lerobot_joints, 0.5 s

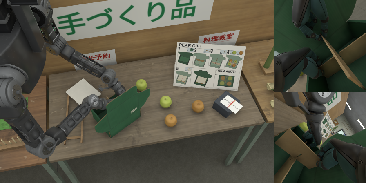R joints 7 15 -64 89 -35 -48 42, 401 28 939, 36 -17 -92, 77 61 19, 0, tips 15 38 124, 24 51 125, 7 54 125, -10 43 56. L joints -8 14 -23 82 29 -28 -40, 424 122 870, 18 3 -98, -70 70 -11, 0, tips 15 -37 124, 24 -50 125, 6 -52 124, -10 -43 55. Torso joints 646. Base. Camera 581 -815 2349, -5 57 -82, 100 4 -4
{"right_j1.pos": 6.8, "right_j2.pos": 15.4, "right_j3.pos": -63.9, "right_j4.pos": 89.1, "right_j5.pos": -35.1, "right_j6.pos": -48.0, "right_j7.pos": 41.6, "right_grip.pos": 0, "right_thumb_x.pos": 15.3, "right_thumb_y.pos": 38.3, "right_thumb_z.pos": 124.1, "right_index_x.pos": 24.4, "right_index_y.pos": 51.3, "right_index_z.pos": 125.2, "right_middle_x.pos": 6.7, "right_middle_y.pos": 53.9, "right_middle_z.pos": 125.1, "right_ring_x.pos": -10.3, "right_ring_y.pos": 42.8, "right_ring_z.pos": 55.6, "left_j1.pos": -7.7, "left_j2.pos": 13.5, "left_j3.pos": -23.0, "left_j4.pos": 82.5, "left_j5.pos": 29.5, "left_j6.pos": -28.5, "left_j7.pos": -39.6, "left_grip.pos": 0, "left_thumb_x.pos": 15.2, "left_thumb_y.pos": -36.6, "left_thumb_z.pos": 124.4, "left_index_x.pos": 23.6, "left_index_y.pos": -49.7, "left_index_z.pos": 125.1, "left_middle_x.pos": 6.3, "left_middle_y.pos": -51.6, "left_middle_z.pos": 124.1, "left_ring_x.pos": -10.3, "left_ring_y.pos": -43.3, "left_ring_z.pos": 55.5, "t1.pos": 645.9, "forward.pos": 0.0, "left.pos": 0.0, "turn_left.pos": 0.0}

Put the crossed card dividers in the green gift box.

{"right_j1.pos": 6.5, "right_j2.pos": 13.7, "right_j3.pos": -63.6, "right_j4.pos": 83.5, "right_j5.pos": -38.3, "right_j6.pos": -44.6, "right_j7.pos": 44.8, "right_grip.pos": 0, "right_thumb_x.pos": 18.8, "right_thumb_y.pos": 54.9, "right_thumb_z.pos": 117.8, "right_index_x.pos": 21.8, "right_index_y.pos": 43.0, "right_index_z.pos": 122.7, "right_middle_x.pos": 5.5, "right_middle_y.pos": 46.9, "right_middle_z.pos": 122.2, "right_ring_x.pos": -10.6, "right_ring_y.pos": 42.1, "right_ring_z.pos": 56.3, "left_j1.pos": -7.7, "left_j2.pos": 13.5, "left_j3.pos": -23.0, "left_j4.pos": 82.4, "left_j5.pos": 29.4, "left_j6.pos": -28.5, "left_j7.pos": -39.5, "left_grip.pos": 0, "left_thumb_x.pos": 16.7, "left_thumb_y.pos": -47.8, "left_thumb_z.pos": 120.6, "left_index_x.pos": 22.0, "left_index_y.pos": -44.3, "left_index_z.pos": 122.9, "left_middle_x.pos": 6.0, "left_middle_y.pos": -49.1, "left_middle_z.pos": 122.9, "left_ring_x.pos": -10.3, "left_ring_y.pos": -43.3, "left_ring_z.pos": 55.4, "t1.pos": 645.9, "forward.pos": -0.2, "left.pos": -0.1, "turn_left.pos": 0.0}
